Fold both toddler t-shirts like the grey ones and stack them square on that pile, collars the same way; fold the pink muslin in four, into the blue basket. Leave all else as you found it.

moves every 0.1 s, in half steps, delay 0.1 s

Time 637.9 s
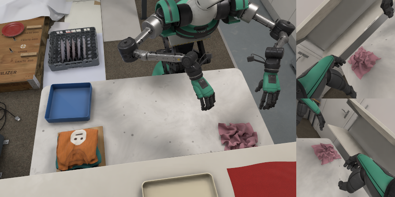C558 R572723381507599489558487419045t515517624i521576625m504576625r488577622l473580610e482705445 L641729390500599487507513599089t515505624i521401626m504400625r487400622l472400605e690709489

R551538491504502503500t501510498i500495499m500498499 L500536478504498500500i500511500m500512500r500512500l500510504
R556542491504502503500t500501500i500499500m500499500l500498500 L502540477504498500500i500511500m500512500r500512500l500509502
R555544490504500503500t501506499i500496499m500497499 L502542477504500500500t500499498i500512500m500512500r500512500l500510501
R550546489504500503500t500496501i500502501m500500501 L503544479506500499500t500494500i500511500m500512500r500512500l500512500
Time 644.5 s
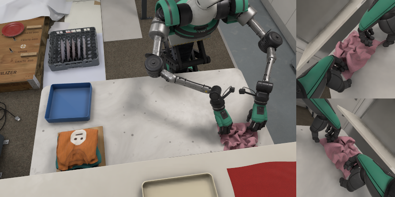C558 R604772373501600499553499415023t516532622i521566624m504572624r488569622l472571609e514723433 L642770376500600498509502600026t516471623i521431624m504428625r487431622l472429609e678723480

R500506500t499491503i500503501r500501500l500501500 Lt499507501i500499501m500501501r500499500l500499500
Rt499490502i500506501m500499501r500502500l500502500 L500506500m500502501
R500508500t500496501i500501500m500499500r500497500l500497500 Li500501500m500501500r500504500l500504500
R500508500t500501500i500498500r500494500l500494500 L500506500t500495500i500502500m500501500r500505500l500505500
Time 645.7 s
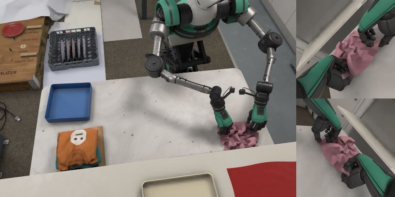C558 R604772373502600499553498415011t516539621i521561624m504567624r488564622l472566610e515723433 L642770376500600498509502600018t516467623i521434624m504433625r487435622l472433609e677723479

Rt500504499i500496499m500497500r500498500l500498500 Lt501487496i500507498m500503499
R500506500t500499501i500499500m500499501 L500506500t501492498i500505499r500502500l501501500
Rt500498501i500500501r500498500l500498500 Lt500499500i500501500m500501500l501502500
Rt500496502i500501501r500498500l500498500 Lt499505502i500499501m500500501r500502500
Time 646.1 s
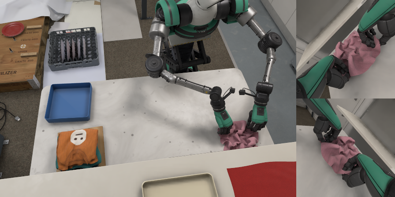C558 R605773372502600499553498415002t516544620i521558623m504563623r488562622l472564610e515723433 L642771375500600498509502600001t517455620i521441623m504437623r488438622l472436609e677723479

Rt499495502i500502501m500501501 L501506502t499506502i500498501r500502500l500502500
R500508500t499494502i500503501 Lt499507502i500497501m500499501
Rt499495502r500499500l500499500 Lt500505502
Rt499494502m500502501 L500508500t500504502i500497501
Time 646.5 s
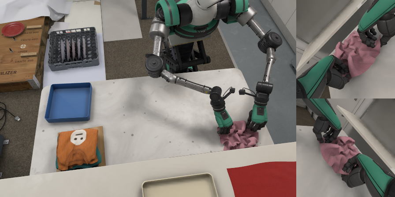C558 R605773372502600499553498415006t516540622i521558624m504563624r488560622l472562610e515723433 L642770376500600498509502600007t516461622i521441624m504437624r488440622l473438609e677723479

Rt500499501i500501501m500501501 Lt500500501i500499501m500500501
Rm500500501 Lt500499500
Rt500504499i500497500m500499501 L501508497t501494498i500503499m500502499r500501500l500501500
R501508497t501510496i500494498m500496499r500499500l500499500 Lt501491497i500505499m500503499r500502500l500502500
Rt502517493i499491497m500495499r500498500 Lt502485495i500508498m500504499
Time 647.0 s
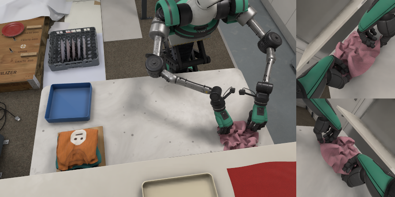C558 R605772372502600499553498415004t516541622i521558624m504562624r488559622l472561610e515723433 L642770375500600498509502600004t516459622i521441624m504438624r488441622l472439609e677723479

Ri499492497m500496499l500498500 L502506499t502485493i500508497m500505499
R500508500t502519491i499489496m500496499 L502506499t502481490i499511496m500506498r500501500l500501500
R501508497t503520490i500488496m500495499r500499500 L501506497t502480490i499512496m500506498r500501500l500501500
Rt503521489i500487495m500495498l500499500
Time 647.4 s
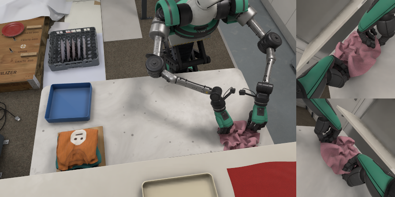C558 R605773372502600499553498415000t516544621i520557624m504559623r488557622l472559610e516723433 L642770375500600498509502600000t516455621i520443624m504442623r488443622l472441609e676723479

Rr500499500l500499500 L501506497t503480490i500514495m501505499r500501500l500501500
Rt503521489i499486495m500497499r500498500l500498500 Lt503478489r500502500l500502500
Li500515494m501505498
Lm500505498r500502500l500502500
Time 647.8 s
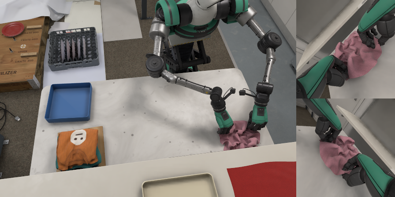C558 R605772372502600499553498415000t516545621i521557624m504555622r488556622l472558610e516723433 L642770375500600498509502600000t517448619i521445624m504444623r488444622l472443609e676723479

R500508500t503522489 Lt502486492
Ri499485494m501498499l500499500 Lr500501500
Rr500499500
Rt503522489
Rm500497499
hold
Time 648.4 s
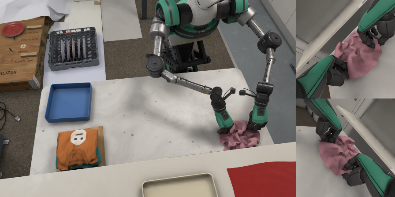C558 R605772372502600499553498415000t515545621i520557624m504555623r488554622l472556609e516723433 L642770375500600498509502600000t515448618i523445624m504444623r488446622l472444609e676723479

R499508498
Ri500484494
hold
hold
R500508500t503522489
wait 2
R501504502m500497499r500499500l500499500 L500502500
R501498502500500500500 L501498502
R499492503i498483494 L501492502
R497482504498500501500t503522489 L502484504498500501500
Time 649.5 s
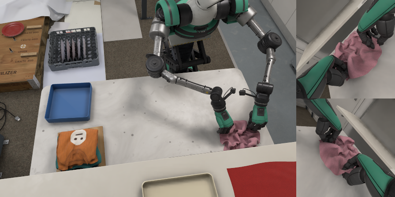C558 R605772372502600499553498415000t516546621i522558625m504554623r488553622l472555610e516723433 L642770375500600498509502600000t515448618i523444624m504444623r488446622l472444609e676723479

R495474504i499482493 L503476505t503485492l500501500
R494474505497500499500m501496499r500499500l500499500 L503476505498500501500
R494476505t504522488i500481492 L500476504r500501500
R491478504m500495498 L503478505i497514494
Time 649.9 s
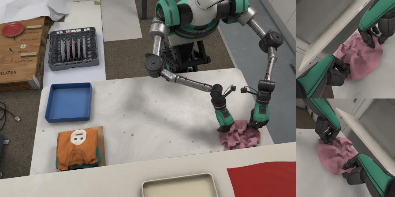C558 R604768372502600497553497415000t515548621i522558626m504555623r488553622l472555609e514722433 L642766375500600497509503600000t515447618i523444624m504444623r488446622l472445609e678722480

R489476505r500499500l500499500 L505478506498500501500
R486478504500502500500 L505478506
R486480502 L503478505i499516494
R487484502497502499500i496483493 L502482504
